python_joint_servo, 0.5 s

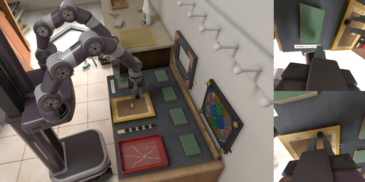R joints -9 36 20 85 0 39 -71, 495 -118 70, 0 0 -100, 99 -16 0, 27. L joints -12 17 36 90 30 41 -21, 425 40 109, -6 -32 -95, -16 -93 33, 0. Torso joints 632. Base. Camera 261 -909 923, 20 68 -71, 94 -33 -5
right.servo_j([-0.162, 0.625, 0.353, 1.491, -0.003, 0.675, -1.242])
right.gripper.move(0.027)
left.servo_j([-0.203, 0.290, 0.634, 1.567, 0.521, 0.714, -0.372])
left.gripper.move(0.000)
torso.move(0.632)
base.move(0.000, 0.000, 0.000)

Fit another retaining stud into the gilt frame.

right.servo_j([0.043, 0.433, 0.447, 1.729, -0.005, 0.537, -1.444])
left.servo_j([-0.203, 0.291, 0.634, 1.566, 0.521, 0.714, -0.372])
